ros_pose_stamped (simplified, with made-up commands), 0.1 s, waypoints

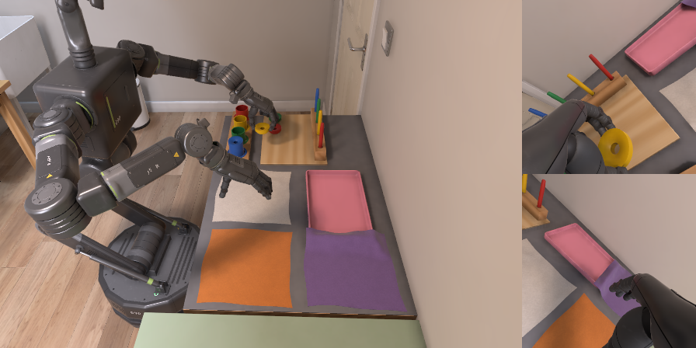R 531 -262 212, 0 0 -100, 97 26 0, 96, tips 15 -12 123, 21 106 124, 4 106 125, -13 107 122, -28 104 102. L 516 184 112, 1 1 -100, -100 -9 -1, 47, tips 15 -10 125, 23 -73 125, 6 -72 125, -10 -42 56, -22 -42 51. Base. Camera 696 -934 891, -13 73 -67, 99 14 -4
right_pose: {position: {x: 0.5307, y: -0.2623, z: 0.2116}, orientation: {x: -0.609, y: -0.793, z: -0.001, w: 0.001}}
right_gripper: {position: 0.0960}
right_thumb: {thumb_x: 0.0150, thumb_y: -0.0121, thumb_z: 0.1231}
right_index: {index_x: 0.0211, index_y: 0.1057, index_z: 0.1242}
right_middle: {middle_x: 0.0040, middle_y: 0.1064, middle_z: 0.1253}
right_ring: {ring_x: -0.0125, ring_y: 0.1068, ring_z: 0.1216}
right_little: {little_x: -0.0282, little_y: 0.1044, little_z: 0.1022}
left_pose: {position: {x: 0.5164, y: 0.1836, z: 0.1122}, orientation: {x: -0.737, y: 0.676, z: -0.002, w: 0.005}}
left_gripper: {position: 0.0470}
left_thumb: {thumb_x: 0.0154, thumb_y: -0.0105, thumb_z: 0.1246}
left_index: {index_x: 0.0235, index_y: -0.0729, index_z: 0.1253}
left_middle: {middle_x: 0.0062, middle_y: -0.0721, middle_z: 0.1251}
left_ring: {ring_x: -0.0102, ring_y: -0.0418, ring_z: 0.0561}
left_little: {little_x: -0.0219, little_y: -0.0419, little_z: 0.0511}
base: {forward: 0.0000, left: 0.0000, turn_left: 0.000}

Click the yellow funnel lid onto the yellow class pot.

right_pose: {position: {x: 0.5306, y: -0.2619, z: 0.2117}, orientation: {x: -0.609, y: -0.793, z: -0.003, w: -0.001}}
right_thumb: {thumb_x: 0.0149, thumb_y: -0.0120, thumb_z: 0.1231}
right_index: {index_x: 0.0211, index_y: 0.1056, index_z: 0.1243}
right_middle: {middle_x: 0.0039, middle_y: 0.1063, middle_z: 0.1253}
right_ring: {ring_x: -0.0126, ring_y: 0.1067, ring_z: 0.1216}
right_little: {little_x: -0.0282, little_y: 0.1043, little_z: 0.1022}
left_pose: {position: {x: 0.4448, y: 0.2656, z: 0.1223}, orientation: {x: -0.736, y: 0.677, z: 0.002, w: 0.002}}
left_gripper: {position: 0.0329}
left_thumb: {thumb_x: 0.0181, thumb_y: -0.0461, thumb_z: 0.1167}
left_index: {index_x: 0.0215, index_y: -0.0554, index_z: 0.1205}
left_middle: {middle_x: 0.0058, middle_y: -0.0546, middle_z: 0.1191}
left_ring: {ring_x: -0.0105, ring_y: -0.0421, ring_z: 0.0559}
left_little: {little_x: -0.0216, little_y: -0.0420, little_z: 0.0508}
base: {forward: 0.0001, left: 0.0006, turn_left: 0.000}
